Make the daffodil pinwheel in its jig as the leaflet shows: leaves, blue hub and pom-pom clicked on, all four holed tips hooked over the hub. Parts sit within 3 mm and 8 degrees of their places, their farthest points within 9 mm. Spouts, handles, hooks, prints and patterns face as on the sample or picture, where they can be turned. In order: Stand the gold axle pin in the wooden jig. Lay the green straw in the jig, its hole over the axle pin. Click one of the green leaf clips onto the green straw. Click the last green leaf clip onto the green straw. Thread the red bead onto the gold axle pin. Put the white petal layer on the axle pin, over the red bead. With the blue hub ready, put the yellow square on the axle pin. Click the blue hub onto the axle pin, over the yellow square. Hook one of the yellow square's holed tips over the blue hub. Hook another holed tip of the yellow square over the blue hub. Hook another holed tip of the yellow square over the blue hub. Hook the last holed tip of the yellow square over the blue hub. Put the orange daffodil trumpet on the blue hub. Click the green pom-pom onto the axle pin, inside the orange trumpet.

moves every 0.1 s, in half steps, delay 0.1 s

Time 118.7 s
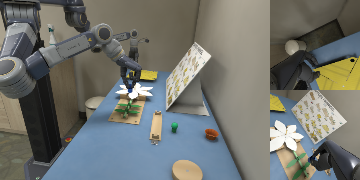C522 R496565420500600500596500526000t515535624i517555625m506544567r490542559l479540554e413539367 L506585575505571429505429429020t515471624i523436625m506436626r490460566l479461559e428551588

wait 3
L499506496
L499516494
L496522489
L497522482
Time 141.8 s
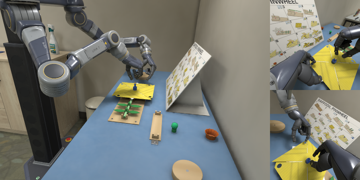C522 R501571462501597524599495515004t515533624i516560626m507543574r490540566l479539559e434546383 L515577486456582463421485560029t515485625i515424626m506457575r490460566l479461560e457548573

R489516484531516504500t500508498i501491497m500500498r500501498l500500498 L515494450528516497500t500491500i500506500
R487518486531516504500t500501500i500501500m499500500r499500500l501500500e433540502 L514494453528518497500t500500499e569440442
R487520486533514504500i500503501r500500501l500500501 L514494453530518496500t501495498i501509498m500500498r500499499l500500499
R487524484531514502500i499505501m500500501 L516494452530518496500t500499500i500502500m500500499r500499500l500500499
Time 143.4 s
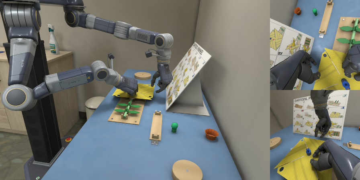C522 R496586457508574567599499489000t517536624i516558625m506544574r490540566l478539560e397567392 L528582456464584542445445563014t515474624i515433625m506457574r490460566l478461560e483517511

Rt498503499i500497499r500500499l501500499 L498498500
Rt499509497i501492497m500500497r500500497l501500498
Rt500511496i502489496l501500497
Rt500508498i501494498m500500497r500500497
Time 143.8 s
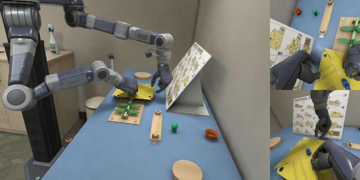C522 R496586457507574567599500490000t516540623i517553623m506544573r490540564l479539558e397567392 L528582456465584542445445563014t515474624i515433625m506457574r490460566l478461560e483517511

Rt500509498i501493498m500500497r500500497l500500497
Rt500508498i501494498m500500497r500500497
Rt499505498i500496499m500500497r500500497l500500498
Rt499502499i500499500m500500497r500500497l500501498
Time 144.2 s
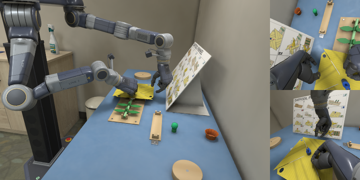C522 R496586457507574567599500490000t517541623i517552624m506544569r491540560l479540555e397567392 L528582456465584542445445563014t515474624i515433625m506457574r490460566l478461560e483517511

Rt499500500i500501500m500500497l500501498
Rt498494502i499507502m500500506r500500506l500499504
Rl500499505
Rt498494501i498507502
Rt498493501i499507502m500500502l500500502
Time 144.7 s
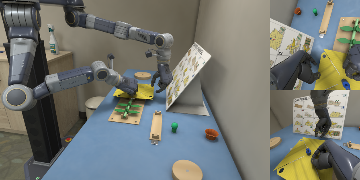C522 R496586457507574567599499489000t516540624i517554624m506544573r491540565l479539558e397567392 L528582456465584542445445563014t515474624i515433625m506457574r490460566l478461560e483517511

Rt498493501i499508502
Rt498492502
Ri498508502
Rt498492502
Rt498492502i498507502
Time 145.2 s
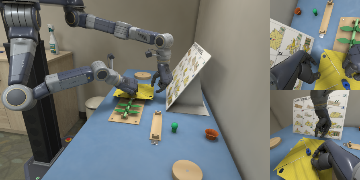C522 R497586457508574567599499489000t516538624i516557625m507543574r491540566l478539559e397567392 L528582456465584542445445563014t515474624i515433625m506457574r490460566l478461560e483517511

Rt498491502
Ri498507501 L499500504
L498508511498494500500
Rt498493501 L496516513498490500500
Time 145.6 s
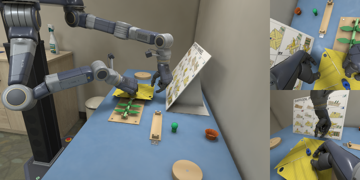C522 R496586457508574567599499489001t515535624i516559626m507543574r491540566l478539559e397567392 L528582456464584541445445563014t515474624i515433625m506457574r490460566l478461560e483517511

Ri499505501 L490518512
L481518508
Ri499504501 L479514506
L480504504e505500513
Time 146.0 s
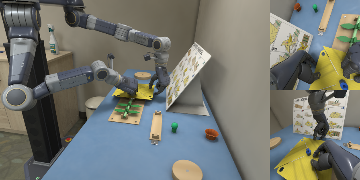C522 R497586457508574567599499490001t515535624i516559626m507543574r491540566l478539559e398567392 L525587458463584539443446561014t515474624i515433625m506457574r490460566l478461560e483520516

Re507496493 L486490503
Ri499504501 L492478500
L489474498
L486476501t500495500i500505500
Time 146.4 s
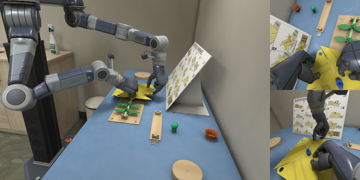C522 R497586457508574567599499490002t515535624i516559626m507543574r491540566l478539559e398567391 L523584458463584539443446561014t515474624i515432625m506457574r490460566l478461560e484520519

Ri499504501 L486478503496496501500i500500501
Ri499503501 L487478505490494502500t500495500i500499500
L488482510480494502500t500498500i500504499
L490486512471492499500t501495498i501510497m500500498r500500498l501500498
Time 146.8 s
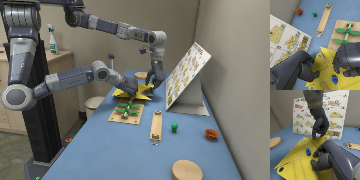C522 R497586457508574567599499490002t515535624i516559626m507543574r491540566l478539559e398567391 L519579458461587531441451564009t515469624i515432626m506457574r490460566l478461560e485520527

L492490512466492494500t501492497i502513497m500500497r500500497l501500497
L494494511466494492500i502510497m500500497e488530576
Ri499503500 L494496511468494490500t500495499m500500497r500500497l501500497
Rt498495501 L492498510467494488500i500504499m500500497r500500497
